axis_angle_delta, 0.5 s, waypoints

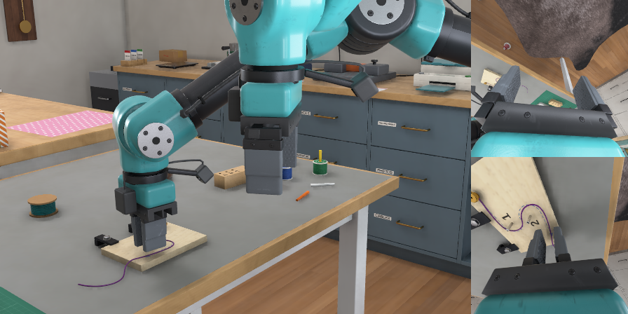R 778 8 39, 0 0 -100, -79 61 0, 18. L 543 186 222, 0 0 -100, 0 100 0, 94. Camera 426 820 416, 24 -93 -27, -97 -24 -2

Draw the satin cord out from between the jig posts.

right position: -0.1 0.0 -1.9
